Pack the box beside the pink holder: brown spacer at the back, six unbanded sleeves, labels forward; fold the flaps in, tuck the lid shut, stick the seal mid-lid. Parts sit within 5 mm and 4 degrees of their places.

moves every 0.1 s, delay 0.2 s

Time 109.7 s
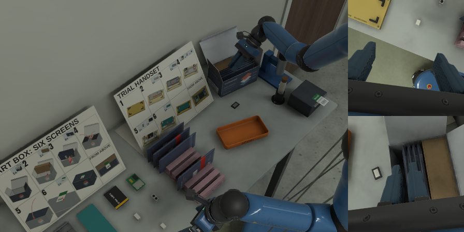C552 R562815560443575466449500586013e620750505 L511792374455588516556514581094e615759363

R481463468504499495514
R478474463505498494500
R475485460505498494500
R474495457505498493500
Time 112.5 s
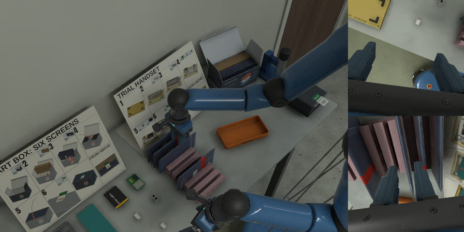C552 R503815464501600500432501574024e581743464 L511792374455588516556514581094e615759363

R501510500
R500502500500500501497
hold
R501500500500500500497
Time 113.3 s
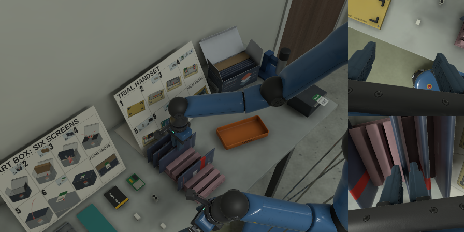C552 R503822464500600500432500574012e580743465 L511792374455588516556514581094e615759363

hold
R501499500500500500497
hold
R500496500
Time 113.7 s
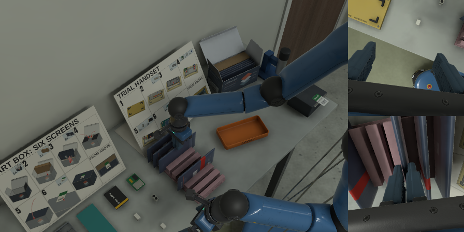C552 R503822464500600500432500574009e580743464 L511792374455588516556514581094e615759363

R499478500
R500457500
R500447500
R502447501500499500500
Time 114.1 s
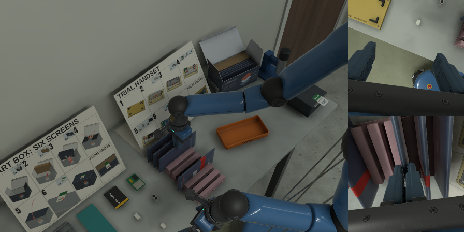C552 R503816464500600500432500574008e582745465 L511792374455588516556514581094e615759363

R507453509501492500500
R513460518502484500500
R521472530503475500500
R528484539503467500500
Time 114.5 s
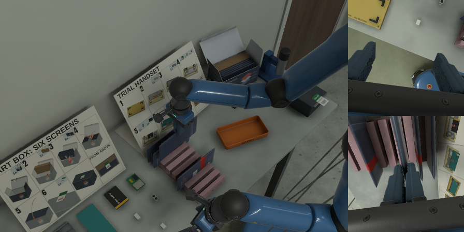C552 R505794466499600501426499568008e585747466 L511792374455588516556514581094e615759363

R531489543504463500500
R532490544505462500500
R531490543506462501500
R530490543507463502500
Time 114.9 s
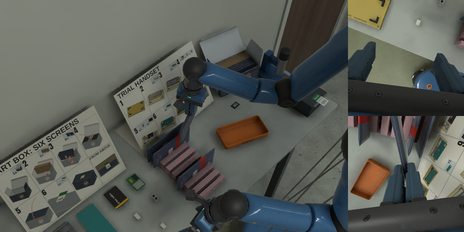C552 R517787483496600505403495525008e596752471 L511792374455588516556514581094e615759363

R530489543508463501500
R530489543509463499500
R531490543510463498500
R531490543510464497500
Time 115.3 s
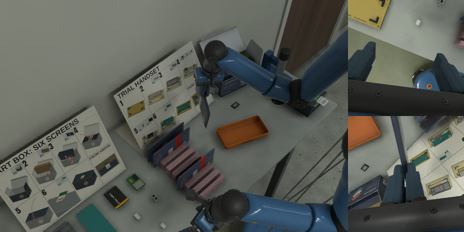C552 R530782501489599511405493468008e608756474 L511792374455588516556514581094e615759363

R531490543509464495500
R531489543509464494500
R531490543510465493500
R531491543509465493500
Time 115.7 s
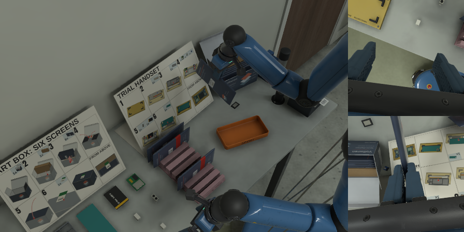C552 R544778520486597518436505423008e615758476 L511792374455588516556514581094e615759363

R531493543508464492500
R531495543508464491500
R531496543508465491500
R531499542508465491500
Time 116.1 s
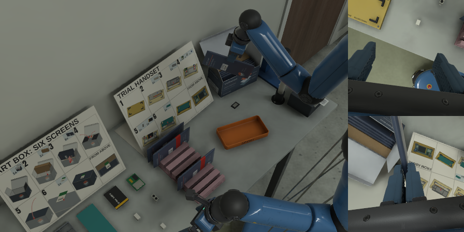C552 R558774538485596522486520403008e618758481 L511792374455588516556514581094e615759363

R530505541508466492500
R527510537508470493500
R517508522506482496500
R506503508
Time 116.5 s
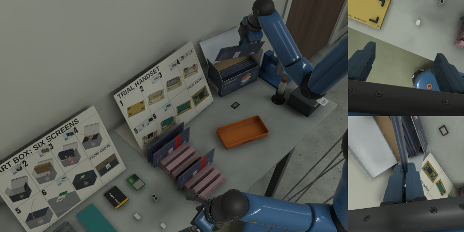C552 R571775556484596525539529412008e621758485 L511792374455588516556514581094e615759363

R500500501501499499500
hold
hold
hold
